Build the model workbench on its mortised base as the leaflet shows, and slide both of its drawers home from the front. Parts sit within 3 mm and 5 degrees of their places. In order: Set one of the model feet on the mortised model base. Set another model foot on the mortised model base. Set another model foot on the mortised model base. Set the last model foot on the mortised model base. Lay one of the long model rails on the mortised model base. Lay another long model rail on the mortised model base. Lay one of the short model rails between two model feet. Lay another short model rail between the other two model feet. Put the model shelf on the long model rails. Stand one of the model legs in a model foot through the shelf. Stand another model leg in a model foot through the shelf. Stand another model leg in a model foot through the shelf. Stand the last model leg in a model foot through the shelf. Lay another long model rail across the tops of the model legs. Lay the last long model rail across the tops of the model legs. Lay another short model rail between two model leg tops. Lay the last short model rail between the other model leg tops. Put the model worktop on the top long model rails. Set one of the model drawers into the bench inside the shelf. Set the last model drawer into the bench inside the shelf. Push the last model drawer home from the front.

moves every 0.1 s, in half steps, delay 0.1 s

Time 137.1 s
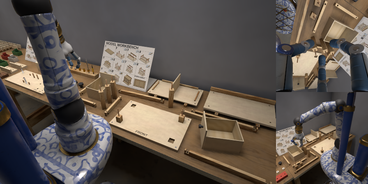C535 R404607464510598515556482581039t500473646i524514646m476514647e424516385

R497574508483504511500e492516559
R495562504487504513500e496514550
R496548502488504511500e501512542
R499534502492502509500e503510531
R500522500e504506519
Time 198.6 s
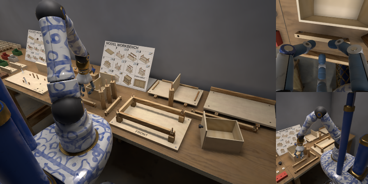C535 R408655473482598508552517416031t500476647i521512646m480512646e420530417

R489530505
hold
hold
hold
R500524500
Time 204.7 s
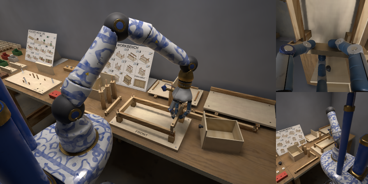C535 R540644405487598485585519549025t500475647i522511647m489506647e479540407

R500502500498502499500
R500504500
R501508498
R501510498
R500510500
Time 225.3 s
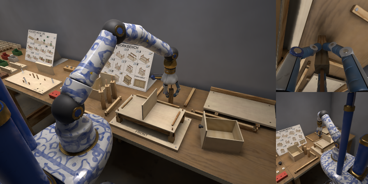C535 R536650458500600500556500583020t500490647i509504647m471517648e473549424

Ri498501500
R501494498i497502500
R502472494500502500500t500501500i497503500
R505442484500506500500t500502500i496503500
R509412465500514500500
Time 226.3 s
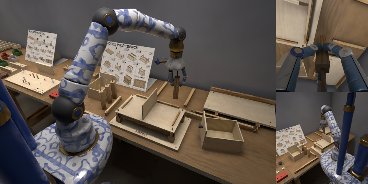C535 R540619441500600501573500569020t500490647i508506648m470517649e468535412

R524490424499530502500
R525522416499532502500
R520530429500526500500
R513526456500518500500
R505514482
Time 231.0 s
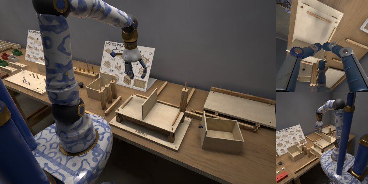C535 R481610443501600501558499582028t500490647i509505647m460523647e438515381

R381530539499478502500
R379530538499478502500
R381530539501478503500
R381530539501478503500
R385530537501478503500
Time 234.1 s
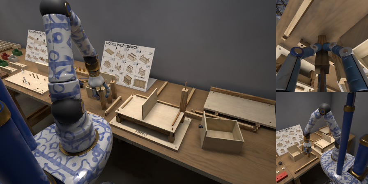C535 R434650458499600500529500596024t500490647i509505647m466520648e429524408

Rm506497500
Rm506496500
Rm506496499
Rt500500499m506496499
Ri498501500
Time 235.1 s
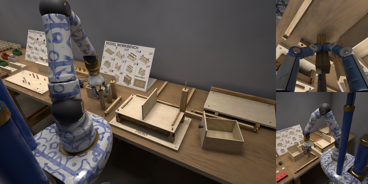C535 R434646458499600500529500596020t500490645i508506647m471517649e429521404

R551410503500524500500
R582414504500538500500
R604424502500548500500
R619430502499556502500
R620438503497556501500
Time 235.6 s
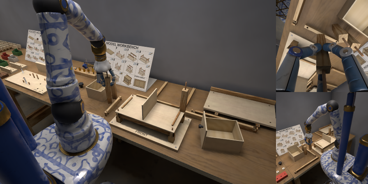C535 R452625458499600501556500583020t500490645i508506647m470517649e434518393

R618466503498556499500
R612496504498554499500
R584516503500540500500
R552522501501524498500
R523516498
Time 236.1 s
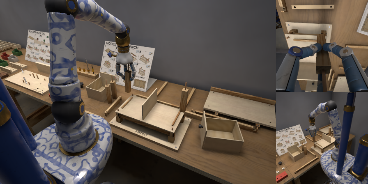C535 R479621460498600500586502551020t500490645i508506647m470517649e440521400

R507506500
R500502500500500500500
hold
hold
R498498499502498494500
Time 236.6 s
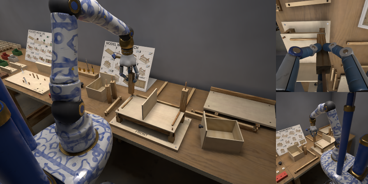C535 R480622460498600501587501549020t500490645i508506647m470517649e440521401

R498498499502494489500
R497500501502492489500
R497504501502494489500
R498508499
R498506499
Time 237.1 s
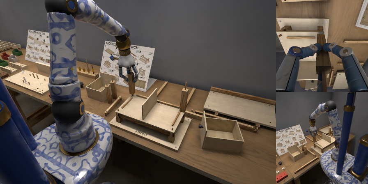C535 R480623459506600503585493553020t500490645i508506647m470517649e438520399

R501506498
R500506500
R500506500
R500508500
R501516498
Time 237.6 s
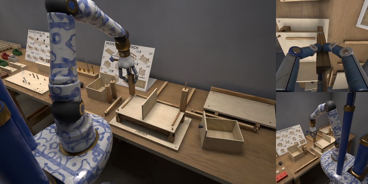C535 R480625459506600503585493553020t500490645i508506647m470517649e438520400

R501520498
R500514500
hold
hold
Rt500500502i501499500m493504500
Rt500502501i501498500m493504501
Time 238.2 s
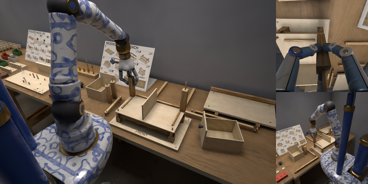C535 R480628459506600503585493553020t500490645i508506647m470517649e439521401

Rt500504501i501497500m492505501
Rt500500501i500499500m493504500
Rt500498500m496503499
Ri499501500m497502499
Rm498501499
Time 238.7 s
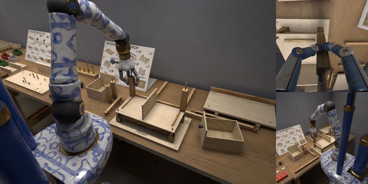C535 R480628459506600503585493553027t500491647i509504647m460523649e439521401

Rm499500499
Rm500500499
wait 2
R496484502
R495464504
R495436504500498500500
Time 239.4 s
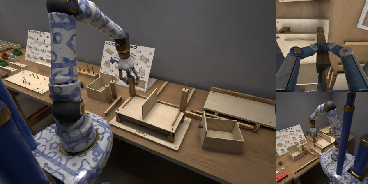C535 R480624460506600503585493553028t500490647i508505647m460523648e438520399

R497414501500496500500m500500499
R494400501498488499500
R486400503497476501500
R476420508494454501500
R467446510494436501500
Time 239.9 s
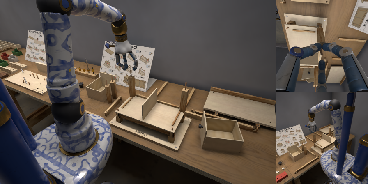C535 R476601461506600503573493568028t500490647i508505647m460523647e437517389

R462478511494428501500
R459502511494424501500
R458524513494422501500
R461536512494422501500
R459542511494422501500
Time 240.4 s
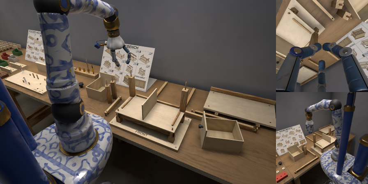C535 R466603463504600502513498599028t500490647i508505647m460523647e436517390

R459544511496424502500
R459546511496422502500
R459544511498422503500
R459544511498422503500
R459542511499422502500
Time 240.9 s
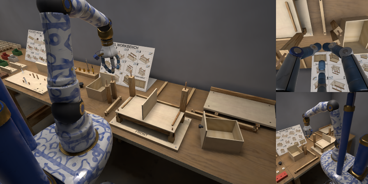C535 R455614466502600500445501584028t500490647i508505647m460523647e435518395

R459542511499422502500
R460542510499428502500e492508523
R468534508499440502500
R477524506501456503500
R489512502501476503500
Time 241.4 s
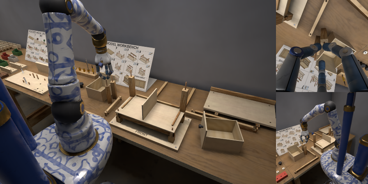C535 R446624469500600500408500539028t500490647i508505647m460523647e434520400

hold
hold
hold
R500524500
R499552502
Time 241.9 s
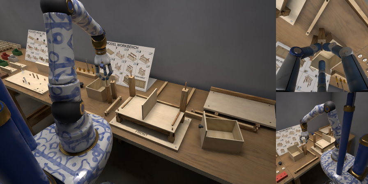C535 R445626469499600500407500536028t500490647i508505647m460523647e434520401

R501570503
R502574501
R501574498
R500570500
R501554503
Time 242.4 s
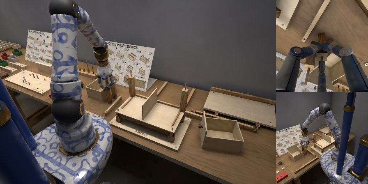C535 R445645469499600499407500536028t500490647i508505647m460523647e436526412

R498538506
R498520503
hold
hold
hold
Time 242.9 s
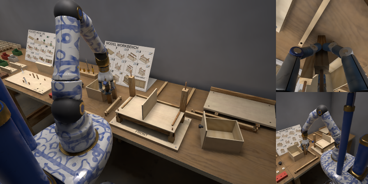C535 R445651470499600500407500536028t500490647i508505647m460523647e436528416

Rm505497501
Rm504498501
Rm505498501
Rm505497501
Rm505497500
Rm506497500
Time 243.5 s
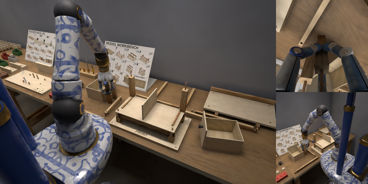C535 R445650470499600500407500536024t500490647i508505647m466520648e436528416

Rm506497500
Rm506497500
Rm506496500
Rm506496499
Rt500501500i500500499
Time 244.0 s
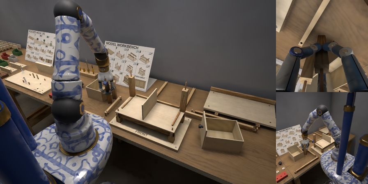C535 R445650470499600500407499536020t500490647i509505647m471517648e436528416

Ri499501499
R500496500t500502500
R500474500i497502499
R502450497500502500500t500503499
R509428479500508500500
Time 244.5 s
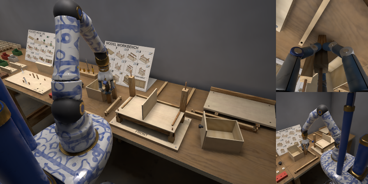C535 R445647470499600500407500536020t500490647i509505646m471517648e436526412

R516420458500516500500
R525424433498528499500
R531432413497536501500
R535438403497538501500
R536440402497538501500
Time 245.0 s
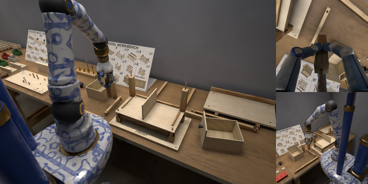C535 R451628455499600500417499555020t500491647i509506646m471517648e435516388

R537446400497540501500
R538456398497542501500
R538482403497540501500
R535508411497536501500
R523522436497526501500
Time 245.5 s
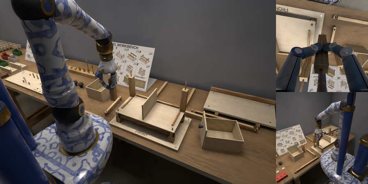C535 R461619429499600501441499581020t500491647i509506646m471517648e433515364

R514522461498516499500
R507514483
R503504495498502499500
hold
R500500500
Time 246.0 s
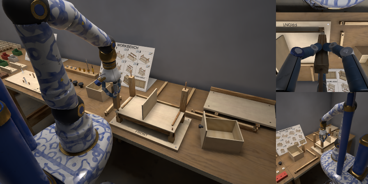C535 R463622422499600500449500586020t500491647i509506646m471517648e432515362

R500500500498500499500
R500502500499498497500
R500504500501496496500
R500504500501496496500
R500504500
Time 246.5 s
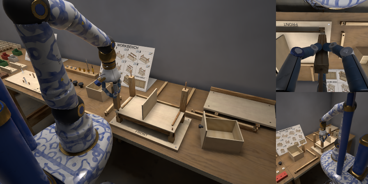C535 R463623422502600500448501585020t500491647i509506646m471517648e432515362

R500506500
R500506500
R500506500
R500508500
R500514500
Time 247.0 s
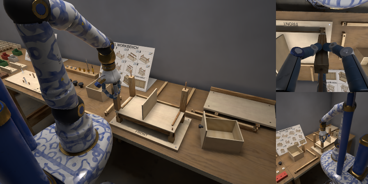C535 R463625422502600500447501585020t500491647i509506646m471517648e432515363

R501520498
R501514498
hold
R500500500
hold
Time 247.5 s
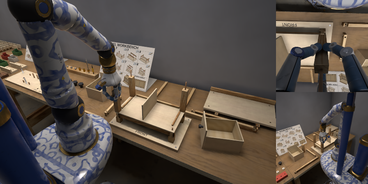C535 R464628422502600500447501585019t500491647i509506646m471517648e433515365

hold
hold
hold
R502502501
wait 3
Rt500498500i500499501m493504501
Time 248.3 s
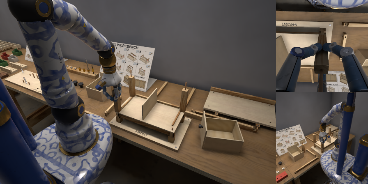C535 R464628422502600500447501585019t500491647i508506646m471517648e433515366

Ri500498501m492504501
Rt500497499i499497500m492505501
Rt500499500i500499500m494504500
Rt500501500i500501500m496503499
Rm497502498
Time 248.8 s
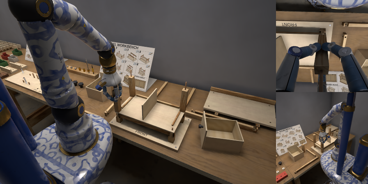C535 R464628422502600500447501585027t500489647i508504647m461523649e433515366

Rm497501498
Rm499500499
Rm499500499
Rm500500499
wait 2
R497484498
R494466494
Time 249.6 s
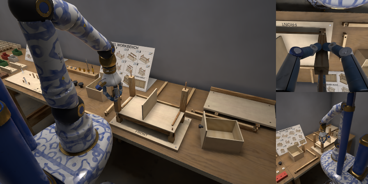C535 R464628422502600500447501585028t500490647i508505647m459523647e433515365

R496440495
R499422497
R502412501e494508451
R500410507
R495420530499494502500
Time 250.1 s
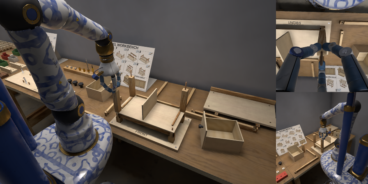C535 R463609421502600500447501585028t500490647i508505647m459523647e430516352

R489436560499488502500
R484474593499482502500
R479512611499480502500
R477542614499480502500
R478558613502478501500
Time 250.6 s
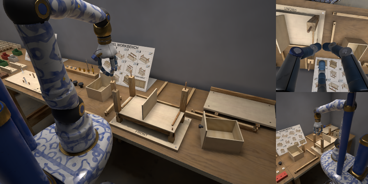C535 R459601441501600499437502578028t500490647i508505647m459523647e434515372

R479566611502478501500
R479566608503480502500
R479566608503480502500
R481564602504480501500
R483552584503484499500
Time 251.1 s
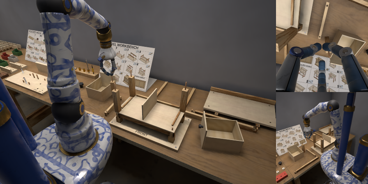C535 R453618469500600498424501565028t500490647i508505647m459523647e436521402

R488538562503488499500
R493522532
hold
R499500502
R500500500502500501500
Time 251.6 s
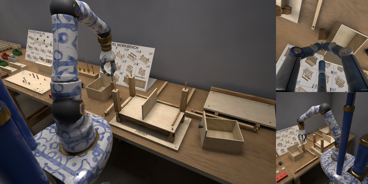C535 R451625480500600499419501559028t500490647i508505647m459523647e436525410

hold
R502500501
R500502500
R500524500
R502550501
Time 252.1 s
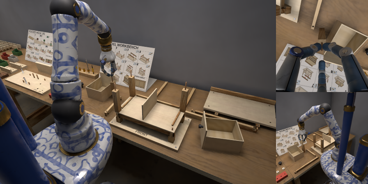C535 R451625480500600500419500559028t500490647i508505647m459523647e436525411

R502568501500502500500
R500576500
R500576500
R500570500
R501554503
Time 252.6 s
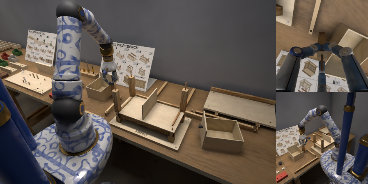C535 R451644480500600499420500560028t500490647i508505647m459523647e438531420

R499538504
R501518503
hold
R500500500
hold
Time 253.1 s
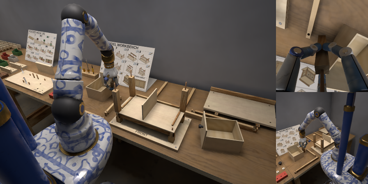C535 R451651481500600500420500560028t500490647i508505647m459523647e438533423

R500500500m507496500
Rm504497501
Rm504498501
Rm504498501
Rm505497501
Rm506497500
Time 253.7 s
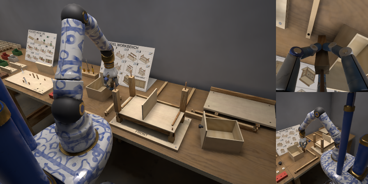C535 R451651481500600500420500560024t500490647i508505647m465520648e438533423

Rm506497500
Rm506496500
Rm506496499
Ri500500499m506496499
Ri499501499
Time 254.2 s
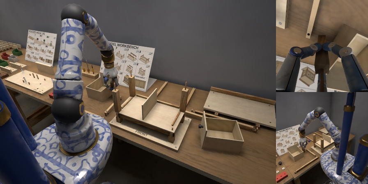C535 R451651481500600500420500560020t500490647i509504647m471517648e438533423

Rt500501500
Ri497502499
R500494500t500502500i496503499
R500470500t500502499
R501442498e490476472
